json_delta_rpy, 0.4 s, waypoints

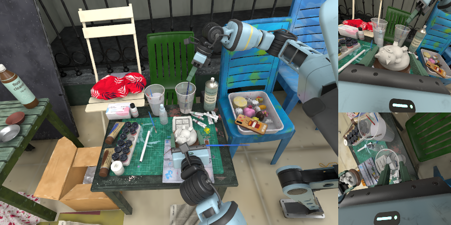R 556 -530 176, 46 22 -86, -23 -90 -36, 26. L 601 -227 149, 7 -98 -20, -100 -7 0, 83. Camera 626 159 705, 4 -67 -74, -100 2 -8

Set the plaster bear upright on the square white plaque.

{"right": {"position": {"x": -1.8, "y": 39.0, "z": 35.2}, "rotation": {"roll": -3.6, "pitch": -0.4, "yaw": 4.7}, "grip": 0.58}, "left": {"position": {"x": -0.3, "y": -0.1, "z": 0.9}, "rotation": {"roll": -0.2, "pitch": 0.1, "yaw": 0.3}, "grip": 0.66}}
